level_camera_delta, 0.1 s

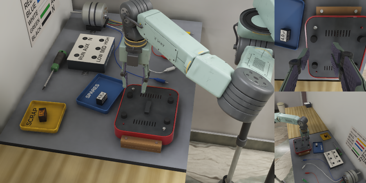R -7 765 859, -2 100 -3, 98 2 -18, 46. Base. Camera 886, 0 68 73, 100 0 0

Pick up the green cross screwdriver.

R459503539497500503500 B500500500
